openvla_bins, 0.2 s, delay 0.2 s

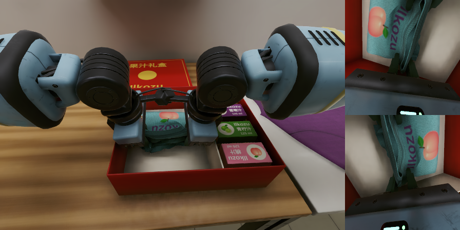R 41 58 414, -15 55 82, -5 -83 55, 21. L -72 59 410, 13 54 83, 6 83 -55, 19. Base. Head -3 43. Camera 347, 0 -73 -68

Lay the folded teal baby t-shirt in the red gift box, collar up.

128 130 126 124 128 128 73 129 129 127 125 128 128 73 128 128 128 128 128
